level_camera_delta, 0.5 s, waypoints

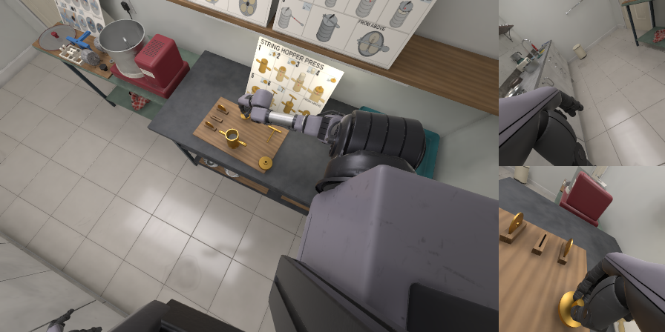R -23 837 574, 0 100 0, -64 0 77, 7, tips 15 34 124, 21 56 126, 5 55 125, -11 40 62, -27 38 56. L -552 740 -303, 0 100 0, 94 0 -34, 96, tips 15 12 123, 26 -105 124, 5 -106 125, -16 -106 122, -40 -102 103. Base. Camera 892, 0 95 31, 100 0 0

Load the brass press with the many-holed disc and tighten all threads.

R476425439500500500493t500507498i499495498m500497499r500501496l500501496 L500500500 B500500500
